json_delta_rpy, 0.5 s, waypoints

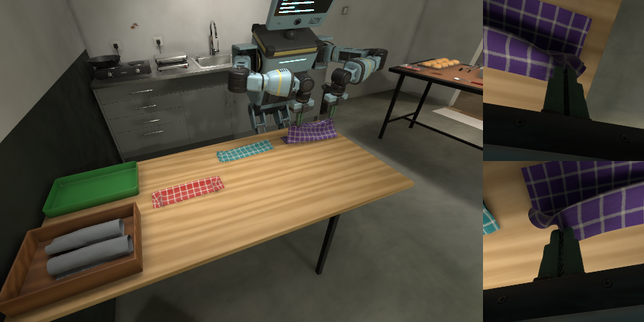R 438 -106 124, -5 0 -100, 1 100 0, 3. L 435 98 124, -6 -1 -100, 1 100 -1, 3. Base. Camera 1360 -748 681, -76 26 -59, 35 94 -4

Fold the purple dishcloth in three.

{"right": {"position": {"x": -4.8, "y": -0.7, "z": -1.1}, "grip": 0.05}, "left": {"position": {"x": -6.0, "y": 0.7, "z": 4.6}, "grip": 0.05}, "base": {"forward": 0.1, "left": -0.2, "turn_left": 0.0}}
